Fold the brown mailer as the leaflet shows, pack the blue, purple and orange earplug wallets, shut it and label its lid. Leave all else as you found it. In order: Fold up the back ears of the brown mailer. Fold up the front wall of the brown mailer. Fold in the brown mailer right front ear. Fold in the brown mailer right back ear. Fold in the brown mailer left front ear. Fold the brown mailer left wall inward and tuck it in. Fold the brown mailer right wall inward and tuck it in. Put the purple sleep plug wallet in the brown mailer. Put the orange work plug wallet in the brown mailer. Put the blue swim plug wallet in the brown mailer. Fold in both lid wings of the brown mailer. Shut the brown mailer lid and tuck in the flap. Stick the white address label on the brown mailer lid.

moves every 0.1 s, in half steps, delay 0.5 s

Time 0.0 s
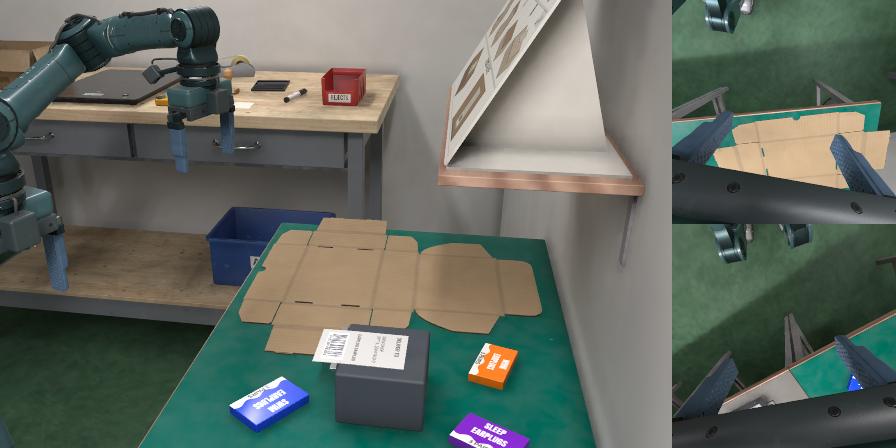C522 R410595420500600499549501587110e358549367 L445585528499600500549501587110e386542572

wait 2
B501503502
B503507504
B505511506
B506514507
B507517509
B508520511
B509523512
B510526513
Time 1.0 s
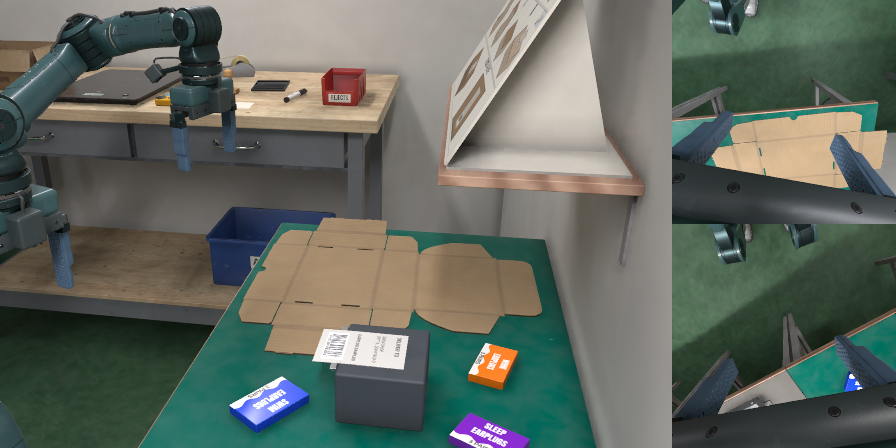C522 R412595422500600499548501588110e359549369 L446585530499600500548501588110e386542573

B511528515
B512530517
B512532517
B513534518
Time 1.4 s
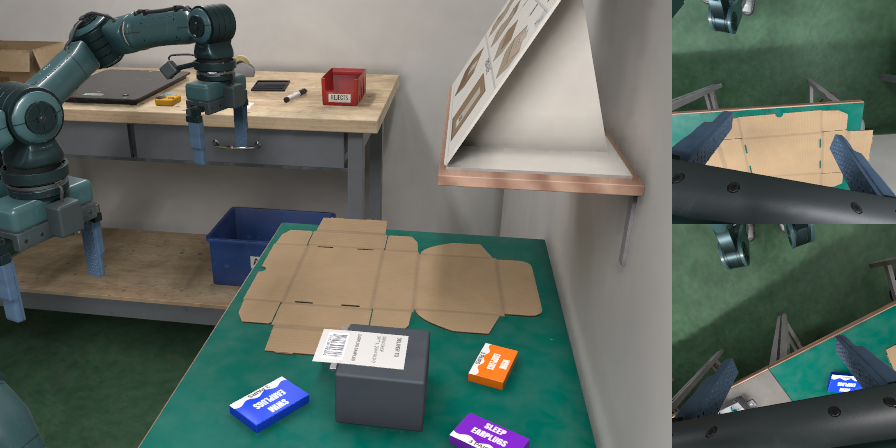C522 R419595430500600499546501589110e368549375 L451585539499600500545501589110e390542580

B514536519
B515537520
B515538520
B515539521
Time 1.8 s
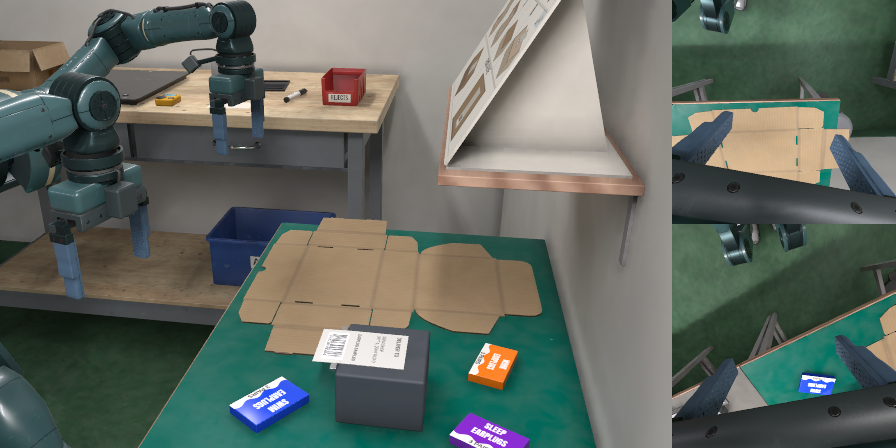C522 R431595444500600499541501591110e382549385 L458585554499600500541501591110e394542592

B515539521
B515539521
B515539521
B515539521
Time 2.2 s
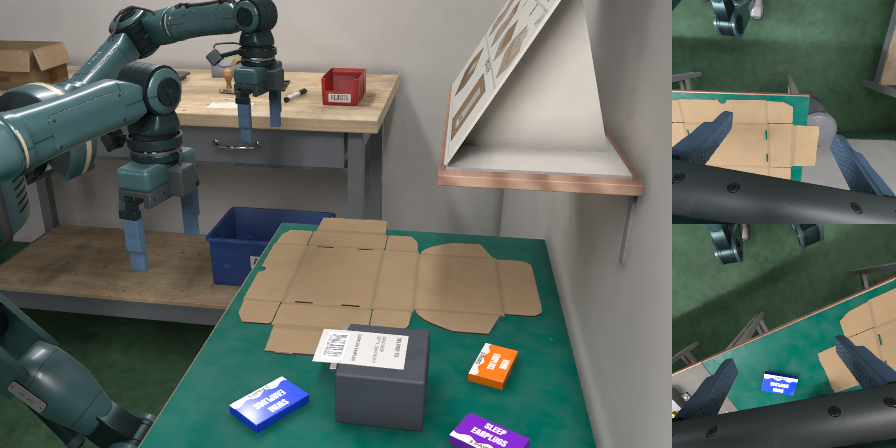C522 R445595462500600499536501593110e399549400 L465585574499600500536501593110e400542607

B515538520
B514537519
B513535519
B513533518
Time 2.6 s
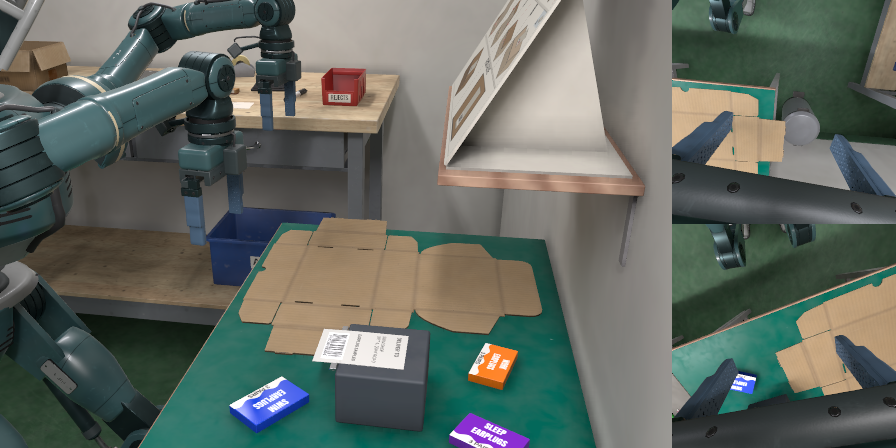C522 R459595482500600499530501595110e417549418 L472585595499600500530501596110e405542624

B513531517
B512529516
B510527515
B509525513
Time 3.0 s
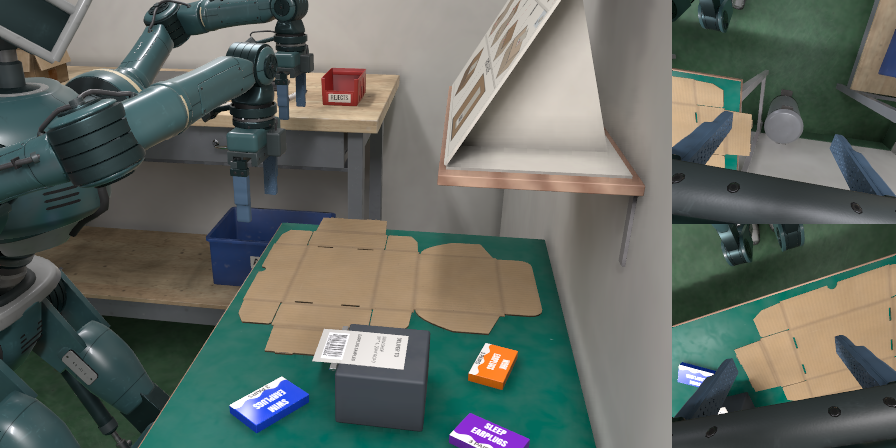C522 R472595502500600499524501597110e434549436 L477585616499600499524501597110e408542641

B509522511
B508518510
B506515508
B505512506
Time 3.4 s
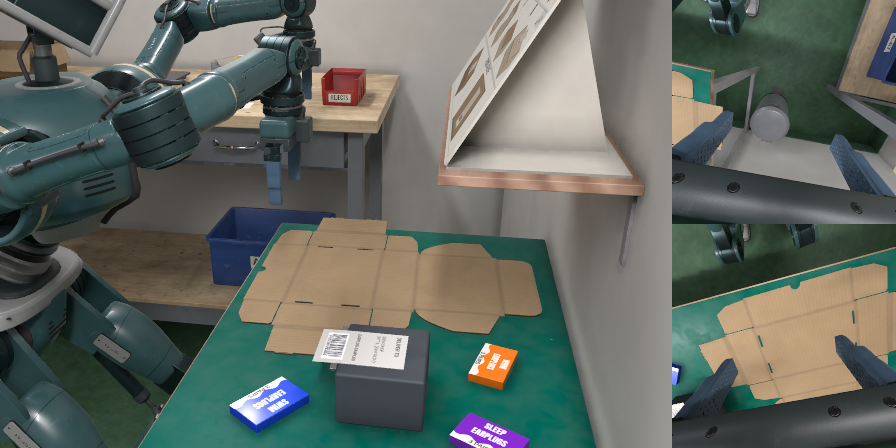C522 R481595520500600499519501598110e447549451 L481585633499600499519501598110e410542655

B503509505
B502506503
hold
hold
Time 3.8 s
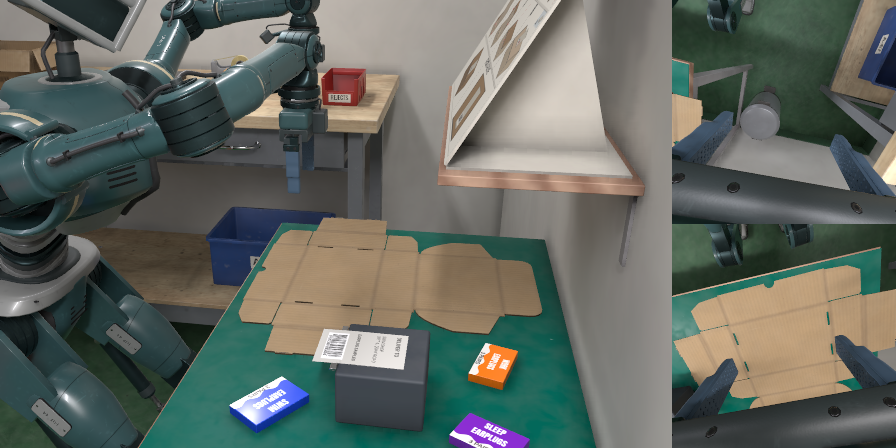C522 R486595531500600499516501599110e455549463 L483586645499600499515501599110e412542665

hold
hold
hold
hold
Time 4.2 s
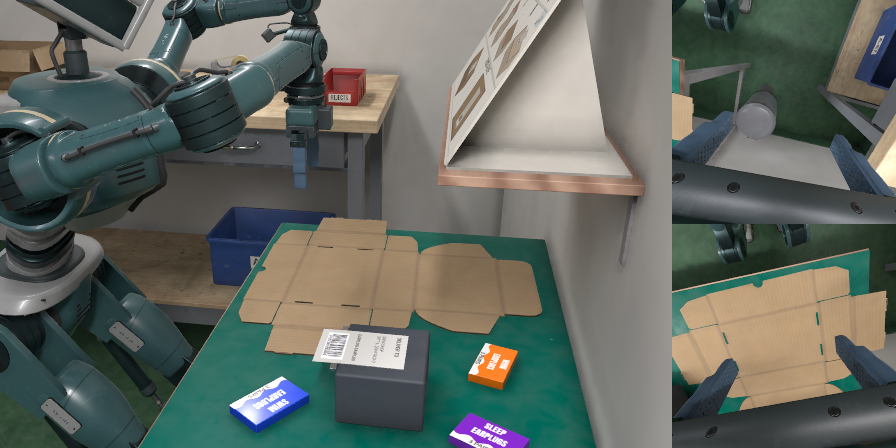C522 R488595536500600499514501599110e458549468 L483585649499600499514501599110e412542669

L499502502
L500508504498502499500
L502518510495506497500
L503526512492510498500
L505536513492512498500e499550520
L508546511491516496500e505566522
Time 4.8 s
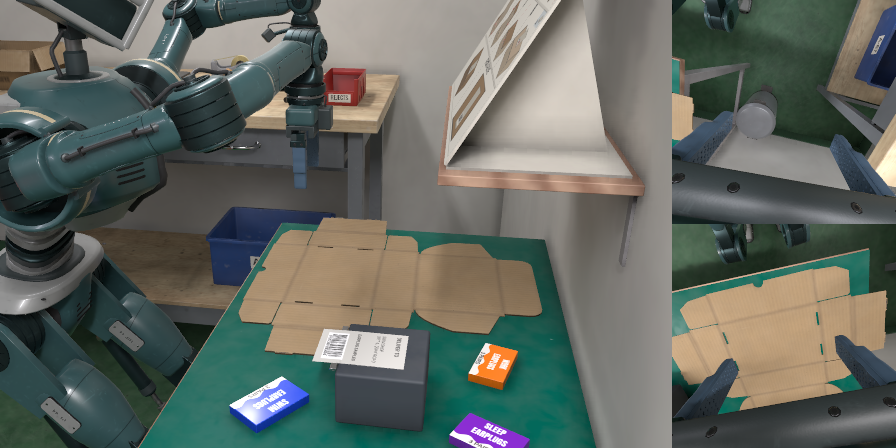C522 R488595536500600499515501599110e458549468 L483585649499600499514501599110e412542669

L515554505489522495500e510574520
L521560492487528494500e519580516
L531566477487532494500e531584510
L539566461490538493500e546588502
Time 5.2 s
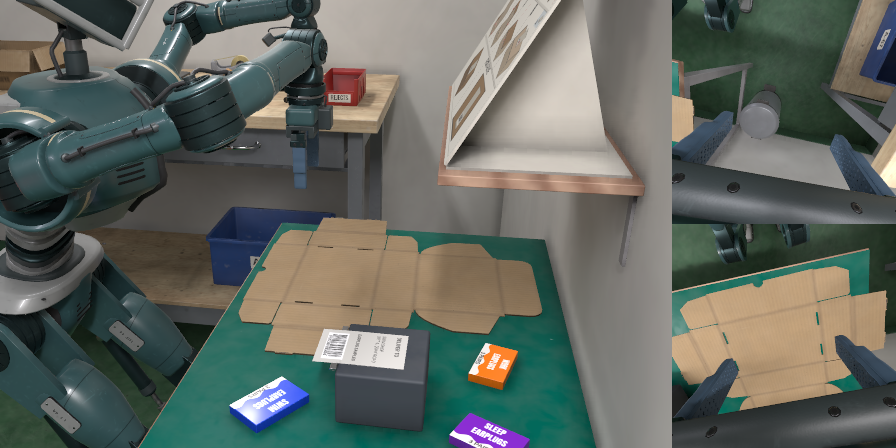C522 R488595536500600499515501599110e458549468 L483589651500600496518504598110e411547671

L546562445492544489500e558588494
L555556427494550488500e568580484
L561544409498556486500e580564472
L564530393501558483500e590556459
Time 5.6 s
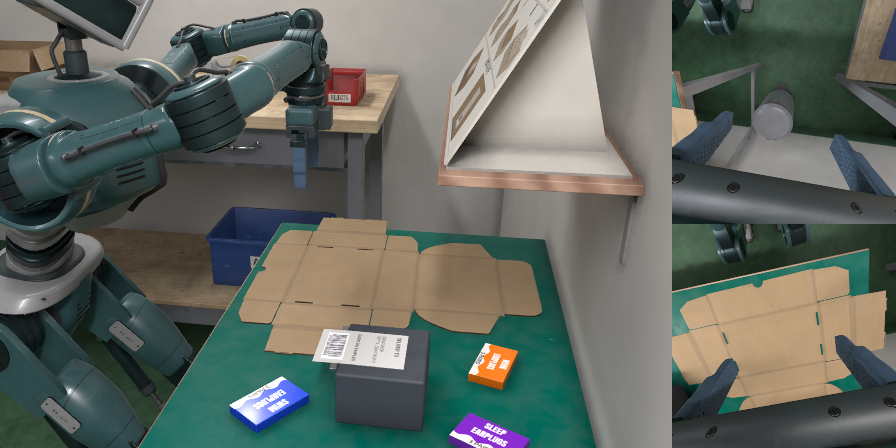C522 R488595536500600499515501599110e458549468 L486600652502599487534511593110e414562676

L561516385504560482500e592540451
L558502384509560480500e590522446
L553490384513558477500e588508440
L546480385516554476500e580498439
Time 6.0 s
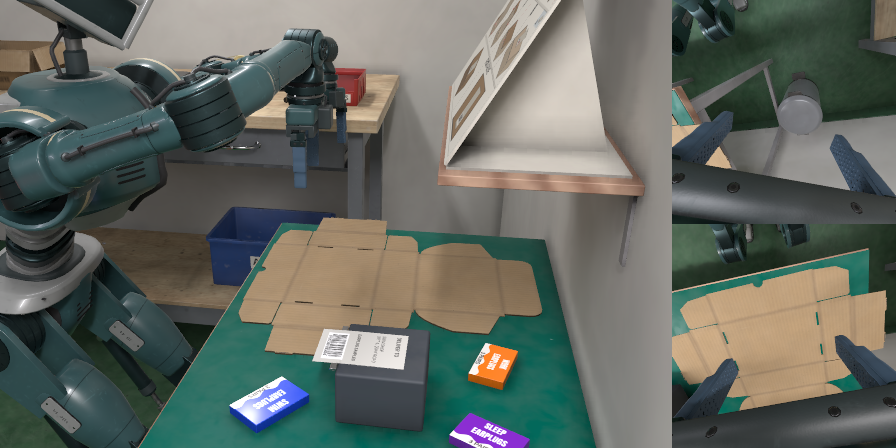C522 R488595536500600499515501599110e458549468 L496614640503598479563514576110e426581674

L537474394516550476500e571490439
L529470403517546479500e561482443
L522470417516540481500e552474447
L517472433515534483500e538478458
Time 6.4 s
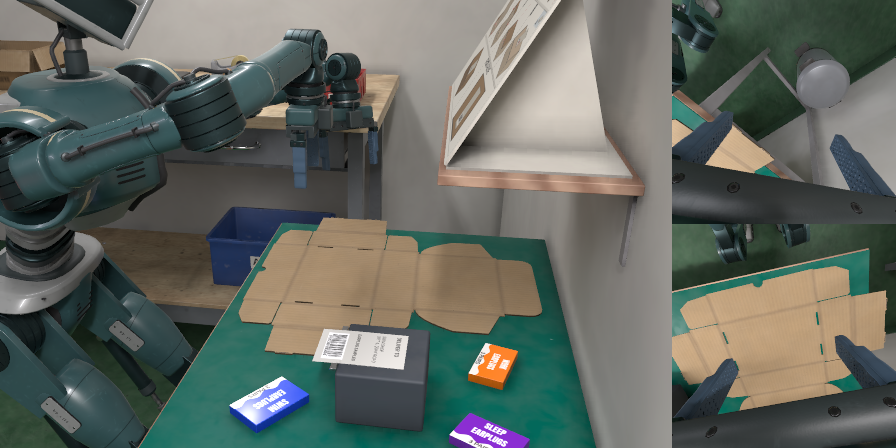C522 R488595536500600499515501599110e458549468 L510618615507598481592502540110e446590664

L512478448511526485500e527484466
L508482464510518489500e517488477
L505490480505510494500e511488485
L502496492
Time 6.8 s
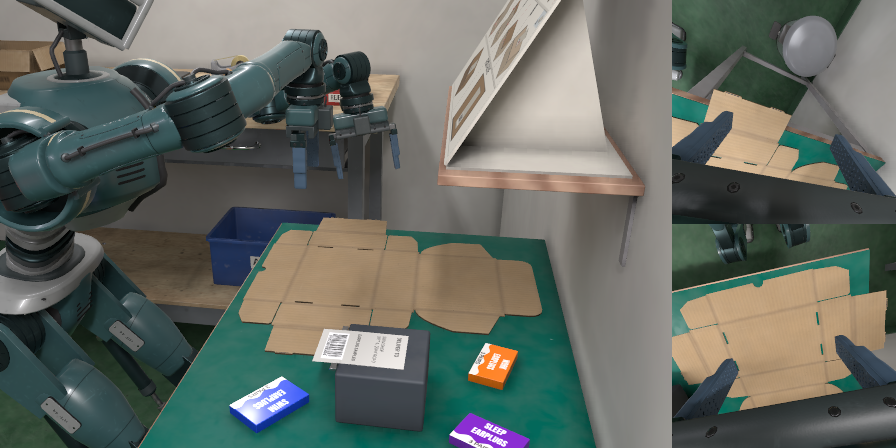C522 R488595536500600499515501599110e458549468 L518613592517598488599483501110e462588650

hold
hold
hold
R521514466504524497460 L536524490500498500460
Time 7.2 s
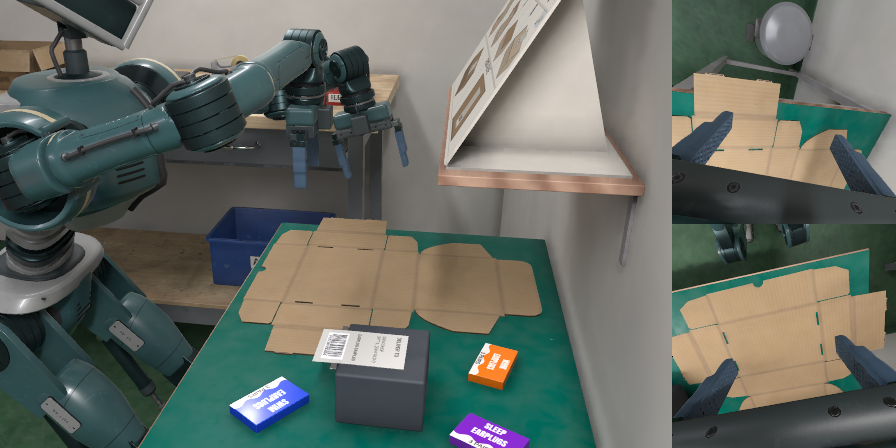C522 R488595536500600499515501599110e459549468 L521608580526596493594473479110e469584642

R542530431506548492460 L569548480500498500460
R549538415509558491460 L574568475500500500460
R548536419509558491460 L557576483
R548534419507558490460 L538574489501500498460
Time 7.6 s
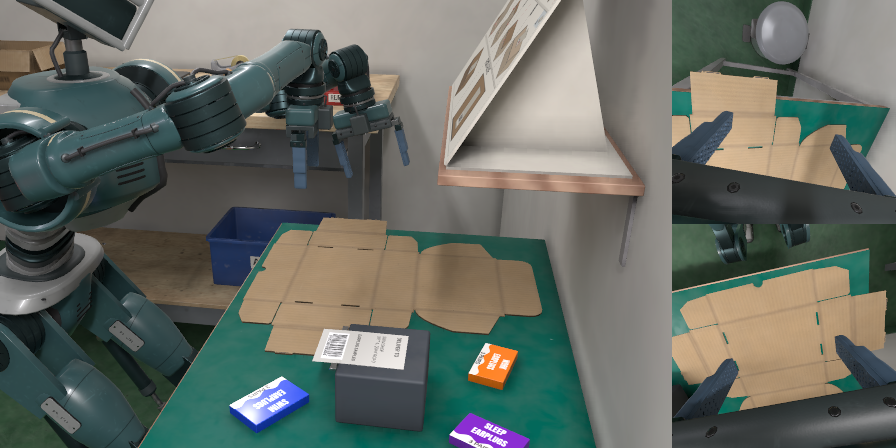C522 R488595536500600499515501599110e458549468 L521607579527596493593472477110e469583641

R549534417507558490460 L523562493500500500460
R547534416509558491460 L511536496500500500460
R548534419509558491460 L503512499501500498460
R549538417507558490466e478514463 L500500500499500497460
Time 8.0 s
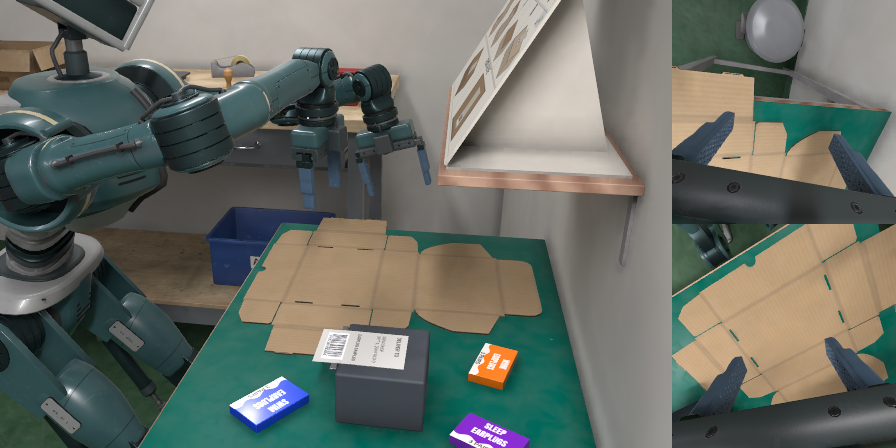C522 R496601522506600503547494588084e456552457 L533618575526596494594473478103e473586635

R549544417506558492500 L500500500498500499460
R549552417507558490500 L500500500500500500466
R546560418509556491500
R541560424506550492500
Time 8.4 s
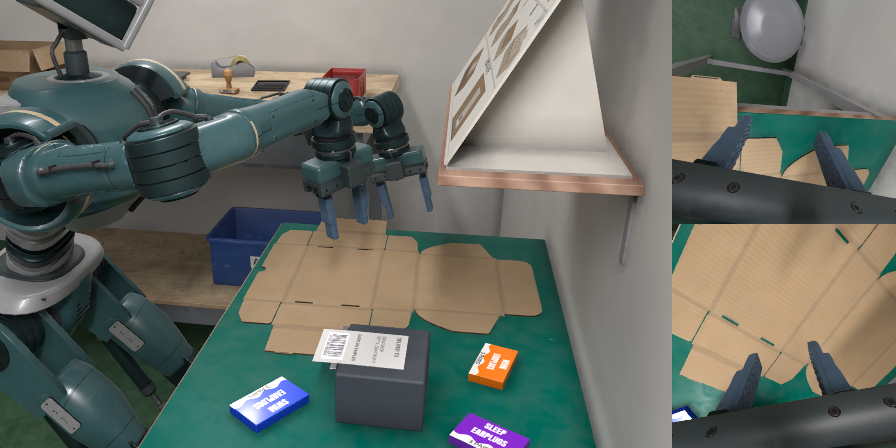C522 R506609503515599505579485559048e451557445 L538629574526596494594473478067e473591632

R536552438505542494500
R522530464503524495500
R506510487501508498500
R500500500
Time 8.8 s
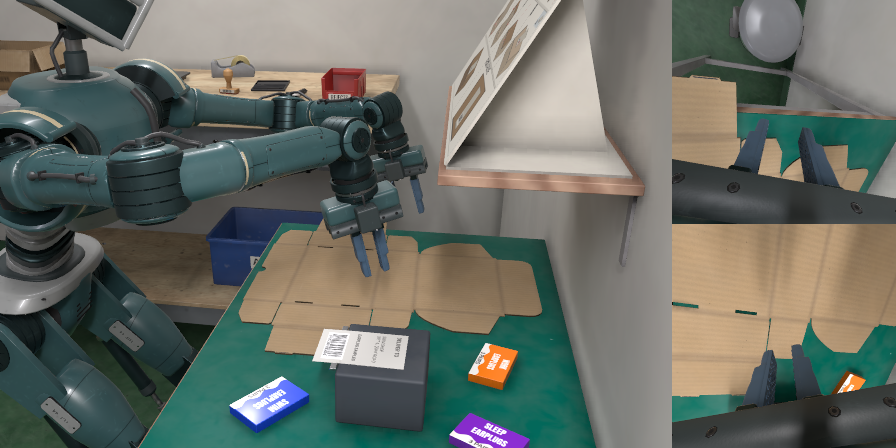C522 R517619485523597502595477519019e447562438 L538629574527596494593472478031e473591632

hold
R497502501 L501502498499500502500
R491512496500500509500 L493512492502500510500
R483524490500500518500 L484522488504500520500
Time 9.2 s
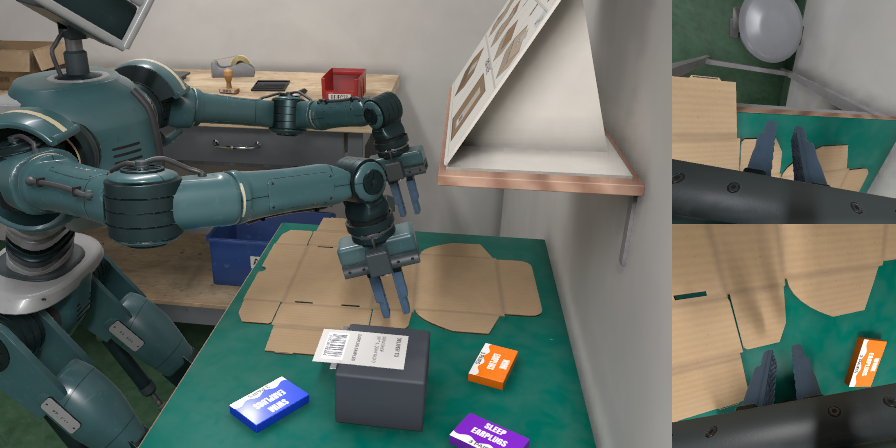C522 R523628474527596498596473494019e445568435 L538629574527596494593472478019e473591632

R480530486500498522500 L481526484505502522500
R480530486501498525500 L481526484504502524500
R489530495501500527500 L487528490507500528500
R497528501502500528500 L495528496507500528500
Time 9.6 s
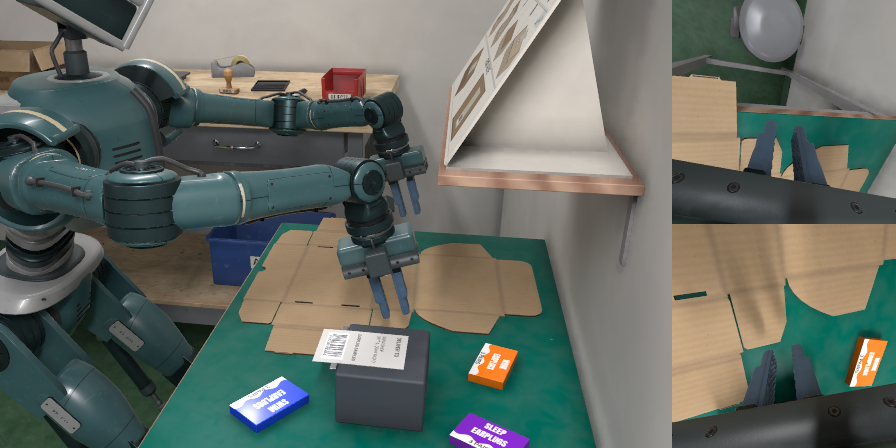C522 R522629474526596498596473494019e445568434 L538629573526596494594473478019e473591632

R499522502502500519500 L499522497505500518500
R499514502501500507500 L500514500503500508500
R497510501499500502500
hold
